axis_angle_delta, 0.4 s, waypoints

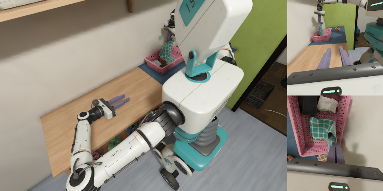R 636 -464 205, 37 -16 -92, 93 -2 37, 2. L 377 208 178, 7 -97 -24, -100 -7 0, 33. Base. Camera -118 419 773, 54 -38 -75, -66 -75 -9

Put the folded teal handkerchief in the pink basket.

right position: 5.3 -0.2 -6.2; rotation: -0.06 -1.00 -0.04 3.1; gripper: 0.0
left position: 0.0 0.0 0.0
base: 0.0 0.0 0.0
